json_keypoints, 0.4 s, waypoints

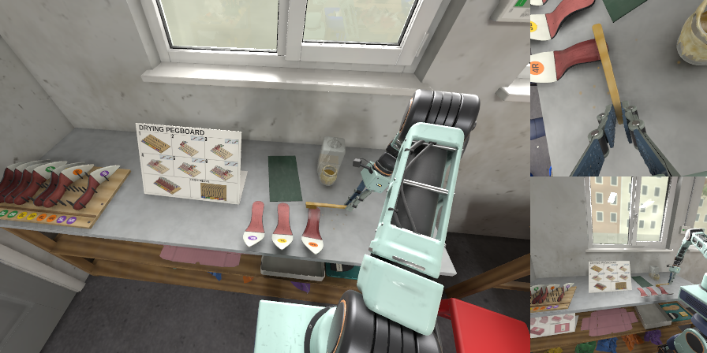R 509 -143 44, -19 33 -92, 98 -3 -22, 13. Base. Head 6 49. Camera -2 143 762, 66 7 -75, 10 -99 0
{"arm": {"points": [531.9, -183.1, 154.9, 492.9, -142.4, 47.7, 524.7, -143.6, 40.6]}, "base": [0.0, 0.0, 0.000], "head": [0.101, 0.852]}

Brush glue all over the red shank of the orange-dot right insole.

{"arm": {"points": [529.5, -216.4, 155.6, 492.4, -177.1, 47.5, 520.7, -178.2, 41.3]}, "base": [0.0, -0.1, 0.000], "head": [0.098, 0.850]}
